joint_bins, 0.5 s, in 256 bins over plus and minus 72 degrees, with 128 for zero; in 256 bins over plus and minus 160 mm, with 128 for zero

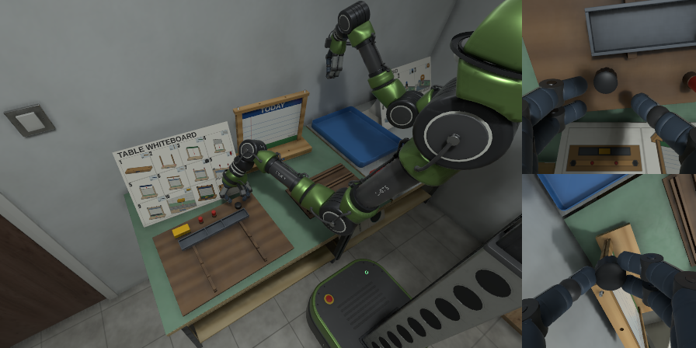R joints -16 42 94 -25 -99 -154, 682 -98 387, 5 -1 -100, -92 38 -5, 18, tips 0 -19 145, 12 16 147, -12 17 146. L joints 16 13 86 -36 -80 -116, 539 420 69, 0 0 -100, 17 98 0, 37, tips 0 28 145, 12 -27 146, -12 -27 146. Torso joints 679. Base. Camera -37 666 874, 58 -36 -73, -52 -86 1

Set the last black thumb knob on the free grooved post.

128 128 128 128 128 128 6 128 128 128 128 128 128 128 128 128 128 128 118 127 136 133 76 128 128 128 128 128 128 128 128 128 128 128 128 128
